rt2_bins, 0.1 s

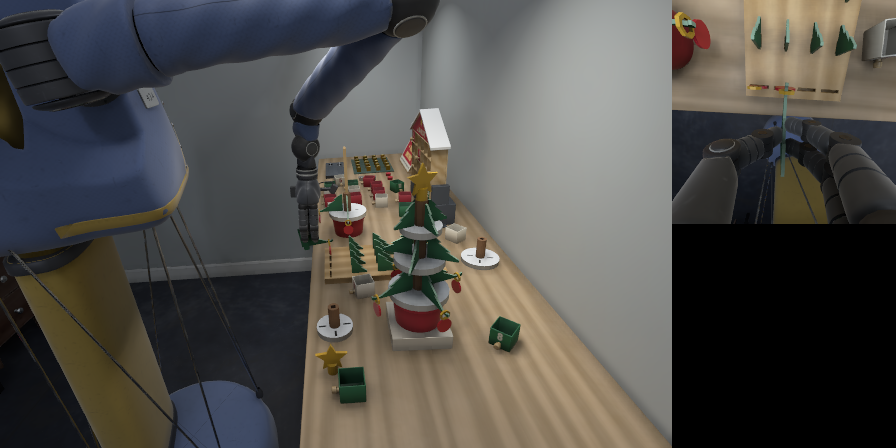R 483 26 105, -5 -3 -100, -20 -98 4, 0, tips 0 -11 176, 15 9 177, -15 9 178. Base. Camera 356 -969 611, 18 88 -43, 97 -23 -6

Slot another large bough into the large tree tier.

0 130 129 135 128 128 128 255 128 128 128 128 128 128 128 128 128 128 128 128
